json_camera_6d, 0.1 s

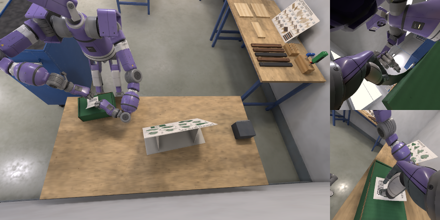R -517 -89 1026, -3 45 89, 100 1 3, 9, tips 15 30 124, 15 64 125, 6 44 74, -10 40 66. L -459 -36 1002, -92 -1 39, 26 73 64, 0, tips 15 -42 123, 17 -50 125, 6 -45 63, -10 -43 56. Base. Camera 1039, 8 -44 -89
{"right": {"position": [-0.517, -0.089, 1.026], "rotation": [0.001, -0.895, 0.446, 1.000, 0.014, 0.026], "gripper": 0.009, "thumb": [0.015, 0.030, 0.124], "index": [0.015, 0.064, 0.125], "middle": [0.006, 0.044, 0.074], "ring": [-0.010, 0.040, 0.066]}, "left": {"position": [-0.459, -0.036, 1.002], "rotation": [0.288, -0.688, 0.665, 0.262, 0.725, 0.637], "gripper": 0.000, "thumb": [0.015, -0.042, 0.123], "index": [0.017, -0.050, 0.125], "middle": [0.006, -0.045, 0.063], "ring": [-0.010, -0.043, 0.056]}, "base": [0.000, 0.000, 0.000]}

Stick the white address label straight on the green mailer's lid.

{"right": {"position": [-0.510, -0.087, 1.036], "rotation": [0.002, -0.895, 0.446, 1.000, 0.013, 0.023], "gripper": 0.009, "thumb": [0.015, 0.030, 0.124], "index": [0.014, 0.065, 0.126], "middle": [0.006, 0.044, 0.074], "ring": [-0.010, 0.040, 0.066]}, "left": {"position": [-0.459, -0.034, 1.004], "rotation": [0.289, -0.689, 0.665, 0.264, 0.725, 0.637], "gripper": 0.000, "thumb": [0.025, -0.075, 0.103], "index": [0.024, -0.020, 0.108], "middle": [0.006, -0.045, 0.063], "ring": [-0.010, -0.043, 0.055]}, "base": [0.000, 0.000, 0.000]}
